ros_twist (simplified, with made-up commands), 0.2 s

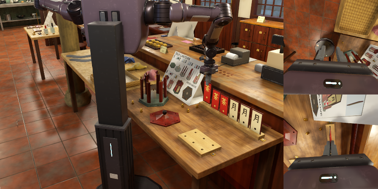R 431 -441 172, 0 0 -100, 70 -72 0, 2. L 413 348 402, 0 -1 -100, 78 -63 0, 36. Base. Camera -1203 -502 826, 87 27 -41, 28 -96 -4

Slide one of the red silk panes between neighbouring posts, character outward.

right_twist: {linear: {x: -0.070, y: 0.077, z: 0.080}, angular: {x: 0.00, y: 0.00, z: 0.04}}
right_gripper: {position: 0.000}
left_twist: {linear: {x: 0.002, y: 0.000, z: 0.000}, angular: {x: 0.00, y: 0.00, z: 0.00}}
left_gripper: {position: 0.036}
cmd_vel: {linear: {x: 0.000, y: 0.000}, angular: {z: 0.00}}
